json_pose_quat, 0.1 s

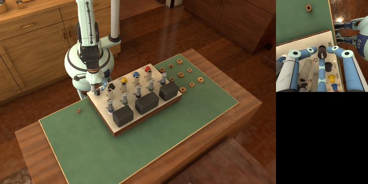R 279 -118 105, 0 0 -100, -70 72 0, 31, tips 0 -24 146, 20 12 146, -21 12 146. Base. Camera 1017 -381 999, -52 38 -77, 56 83 3
{"arm": {"position": [0.279, -0.118, 0.105], "rotation": [0.001, -0.375, 0.927, -0.002], "gripper": 0.031, "thumb": [0.000, -0.024, 0.146], "index": [0.020, 0.012, 0.146], "middle": [-0.021, 0.012, 0.146]}, "base": [0.000, 0.000, 0.000]}

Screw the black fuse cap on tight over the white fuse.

{"arm": {"position": [0.279, -0.117, 0.105], "rotation": [0.002, -0.420, 0.908, -0.002], "thumb": [0.000, -0.023, 0.146], "index": [0.020, 0.011, 0.146], "middle": [-0.020, 0.012, 0.146]}}
